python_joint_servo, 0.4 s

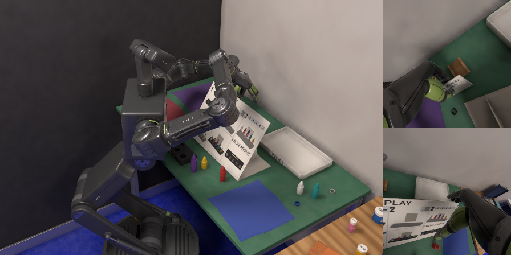R joints 119 8 -80 96 -97 100 -93, 422 61 333, 0 0 -100, 100 0 0, 96, tips 15 -12 123, 21 106 124, 4 106 125, -13 107 122, -28 104 102. L joints 49 64 -34 106 62 -104 61, 445 381 113, -28 -21 -94, -77 -54 35, 12, tips 16 -29 125, 21 -55 125, 4 -56 126, -10 -38 59, -21 -38 54. Torso joints 357. Base. Camera 172 -1537 1347, 2 81 -59, 100 -2 1
right.servo_j([2.070, 0.139, -1.390, 1.679, -1.701, 1.744, -1.626])
right.gripper.move(0.096)
right.move_thumb(0.015, -0.012, 0.123)
right.move_index(0.021, 0.106, 0.124)
right.move_middle(0.004, 0.106, 0.125)
right.move_ring(-0.013, 0.107, 0.122)
right.move_little(-0.028, 0.104, 0.102)
left.servo_j([0.862, 1.114, -0.592, 1.844, 1.087, -1.813, 1.070])
left.gripper.move(0.012)
left.move_thumb(0.016, -0.029, 0.125)
left.move_index(0.021, -0.055, 0.125)
left.move_middle(0.004, -0.056, 0.126)
left.move_ring(-0.010, -0.038, 0.059)
left.move_little(-0.021, -0.038, 0.054)
torso.move(0.357)
base.move(0.000, 0.000, 0.000)

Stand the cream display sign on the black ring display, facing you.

left.servo_j([0.860, 1.118, -0.593, 1.850, 1.084, -1.815, 1.070])
left.gripper.move(0.002)
left.move_thumb(0.017, -0.040, 0.124)
left.move_index(0.021, -0.051, 0.124)
left.move_middle(0.005, -0.052, 0.124)
left.move_little(-0.021, -0.038, 0.055)
